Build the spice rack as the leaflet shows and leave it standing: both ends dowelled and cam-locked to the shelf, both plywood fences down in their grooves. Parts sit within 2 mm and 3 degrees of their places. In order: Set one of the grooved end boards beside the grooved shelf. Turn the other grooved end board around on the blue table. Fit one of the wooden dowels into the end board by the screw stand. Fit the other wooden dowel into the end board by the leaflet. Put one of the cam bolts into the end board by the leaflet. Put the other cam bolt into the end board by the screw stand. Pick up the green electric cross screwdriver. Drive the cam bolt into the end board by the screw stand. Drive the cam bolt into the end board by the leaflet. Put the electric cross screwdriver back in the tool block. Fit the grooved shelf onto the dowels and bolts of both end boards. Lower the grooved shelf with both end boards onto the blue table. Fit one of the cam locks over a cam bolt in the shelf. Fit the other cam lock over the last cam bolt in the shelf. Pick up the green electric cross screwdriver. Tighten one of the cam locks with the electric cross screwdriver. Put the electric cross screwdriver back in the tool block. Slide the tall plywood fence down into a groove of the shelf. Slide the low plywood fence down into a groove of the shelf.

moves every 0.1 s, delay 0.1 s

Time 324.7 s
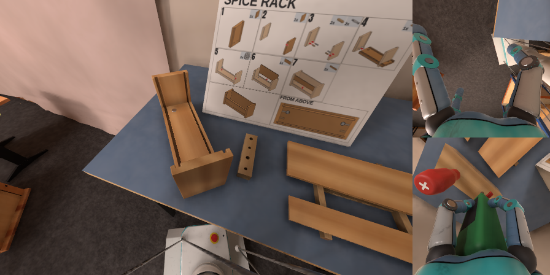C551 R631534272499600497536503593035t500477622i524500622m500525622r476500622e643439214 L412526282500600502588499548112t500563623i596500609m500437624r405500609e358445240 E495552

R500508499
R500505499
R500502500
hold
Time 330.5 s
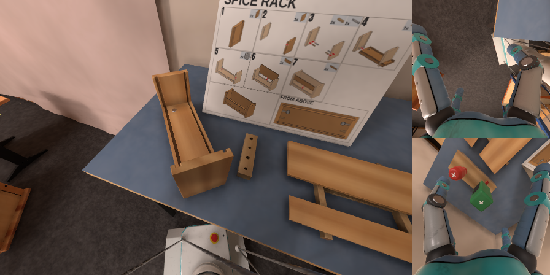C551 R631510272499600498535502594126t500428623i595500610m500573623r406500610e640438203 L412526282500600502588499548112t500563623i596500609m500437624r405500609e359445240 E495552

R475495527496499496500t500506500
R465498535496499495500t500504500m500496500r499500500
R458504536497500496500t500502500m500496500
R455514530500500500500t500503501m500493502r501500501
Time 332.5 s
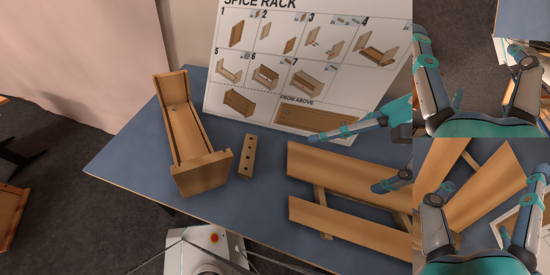C551 R575554285500600500533500594114t500437623i593500611m500564623r404500608e635463274 L412525282500600502588499548112t500563623i596500609m500437624r405500609e359445240 E495552

hold
Ri502500498
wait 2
R499510500500502500500i502500498
R498522501500503500500i504500496
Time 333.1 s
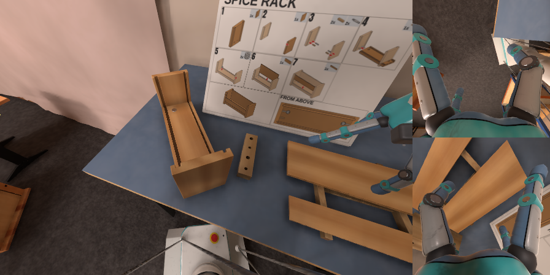C551 R575554285500600500533500594114t500436623i592500612m500564623r404500608e635463274 L412525282500600501588499548112t500563623i596500609m500437624r405500609e359445240 E495552

R498529500500502501500
R498529500500502501500e494520506
R499522499e493515506
R500513499
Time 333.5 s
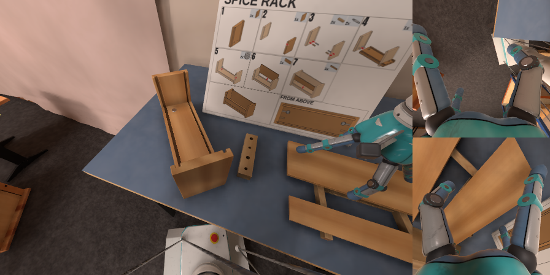C551 R574566285499600500537501593114t500436623i592500612m500564623r404500608e633471277 L412526282500600502588499548112t500563623i596500609m500437624r405500609e358445240 E495552

R500508499
R500505500
hold
hold
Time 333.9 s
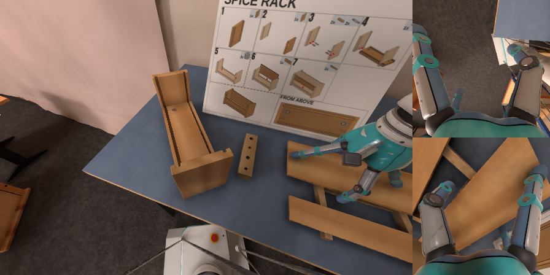C551 R574571285499600500537501593114t500436623i592500612m500564623r404500608e632474278 L412525282500600501588499548112t500563623i596500609m500437624r405500609e358445240 E495552

Ri505500496
Ri505500495
Rt500504500i504500496m500495500
Rt500505500m500494500
Ri502500498
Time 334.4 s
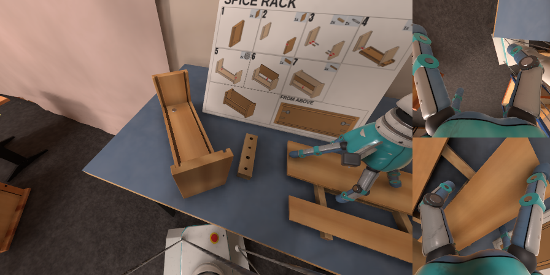C551 R574571285499600500537501593113t500437623i594500610m500563623r404500608e632474278 L412525282500600502588499548112t500563623i596500609m500437624r405500609e359445240 E495552

Rt500503500m500494500
Rm500494500
Rt500502500m500494500
Rt500503500m500494500
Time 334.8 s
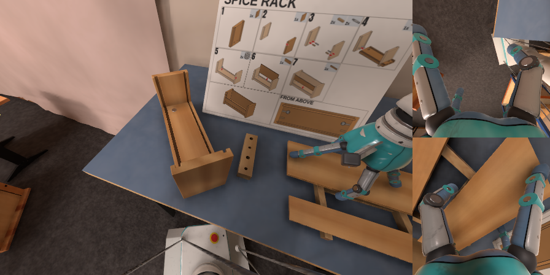C551 R574571285499600500537501593100t500442623i593500611m500556623r404500608e632474278 L412525282500600502588499548112t500563623i596500609m500437624r405500609e359445240 E495552

Rt500503500m500500501
Rt500499500m500498500
Rt500507501i502500498m500486500r501500501
Rt500516500i499500500m500473497r504500503
Rt500523499i497500503m500467495r506500505
Ri495500503
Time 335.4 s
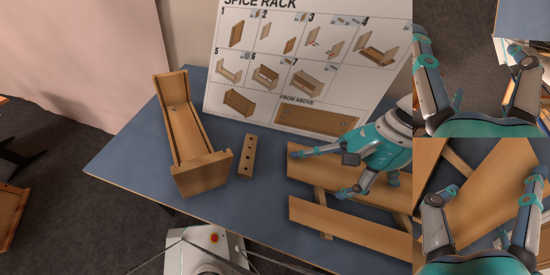C551 R574571285499600500537501593094t500444623i592500613m500551623r406500610e632474278 L412526282500600501588499548112t500563623i596500609m500437624r405500609e359445240 E495552

Rt500525498i495500504m500467494r505500504
Ri495500504r505500504
Rt500524498i494500504r505500504
Ri495500504r505500504
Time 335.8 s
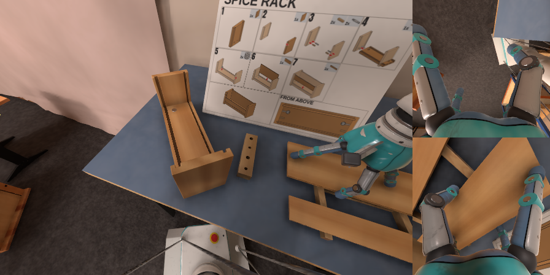C551 R574571285499600500537501593093t500445623i590500614m500551623r409500613e632474278 L412526282500600502588499548112t500563623i596500609m500437624r405500609e359445240 E495552

hold
Ri494500504r506500504 Lt500501500i497500502m500499499r502500501
Lt500505501i490500508m500495500r509500507
Lt500508500i482500512m500492500r517500511
Lt500508500i480500512m500491500r518500510
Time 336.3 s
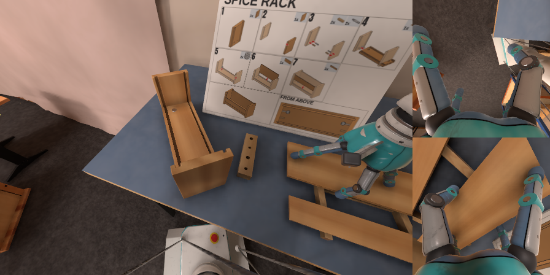C551 R574571285499600500537501593093t500445623i590500614m500551623r410500614e632474278 L412526282500600502588499548115t500564623i593500611m500436623r408500613e359445240 E495552

Lr513500506
Lr506500502
Lr501500499
Li498500501r498500498
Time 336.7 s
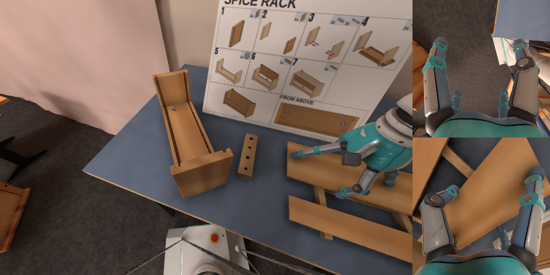C551 R574571285499600500537501593093t500445623i589500614m500551623r410500614e632474278 L412526282500600502588499548126t500573623i574500622m500427623r430500625e359445240 E495552

R500499499 Lt500496500i495500500m500505500r501500497
R500493499500500499500 Lt500488500i487500500m500512500r508500497
R500485500501500499500 Li488500500
R496469505502499500500 Lt500490499i489500499m500510499
